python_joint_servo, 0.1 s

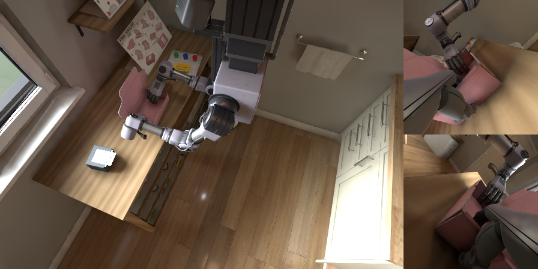R joints 16 -6 91 35 -88 -87, 525 -118 18, 29 6 -96, 4 100 7, 50, tips 15 14 125, 23 80 125, 5 79 125, -14 80 122, -35 80 110. L joints 20 -4 84 42 -90 -89, 536 97 24, 24 -17 -96, 3 98 -17, 11, tips 15 -43 123, 22 -69 125, 5 -70 124, -13 -70 121, -33 -69 109. Torso joints 659. Base. Camera -48 689 1286, 15 -44 -88, -96 -29 -2
right.servo_j([0.276, -0.099, 1.583, 0.607, -1.532, -1.525])
right.gripper.move(0.050)
right.move_thumb(0.015, 0.014, 0.125)
right.move_index(0.023, 0.080, 0.125)
right.move_middle(0.005, 0.079, 0.125)
right.move_ring(-0.014, 0.080, 0.122)
right.move_little(-0.035, 0.080, 0.110)
left.servo_j([0.356, -0.077, 1.475, 0.741, -1.570, -1.547])
left.gripper.move(0.011)
left.move_thumb(0.015, -0.043, 0.123)
left.move_index(0.022, -0.069, 0.125)
left.move_middle(0.005, -0.070, 0.124)
left.move_ring(-0.013, -0.070, 0.121)
left.move_little(-0.033, -0.069, 0.109)
torso.move(0.659)
base.move(0.000, 0.000, 0.000)

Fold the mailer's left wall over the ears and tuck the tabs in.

right.servo_j([0.268, -0.102, 1.557, 0.601, -1.512, -1.544])
right.gripper.move(0.035)
right.move_thumb(0.017, 0.020, 0.124)
right.move_index(0.023, 0.076, 0.126)
right.move_middle(0.005, 0.080, 0.125)
right.move_little(-0.035, 0.081, 0.110)
left.servo_j([0.352, -0.071, 1.488, 0.748, -1.574, -1.536])
left.gripper.move(0.000)
left.move_thumb(0.019, -0.069, 0.109)
left.move_index(0.022, -0.057, 0.121)
left.move_middle(0.005, -0.064, 0.123)
left.move_ring(-0.013, -0.066, 0.120)
left.move_little(-0.033, -0.066, 0.109)
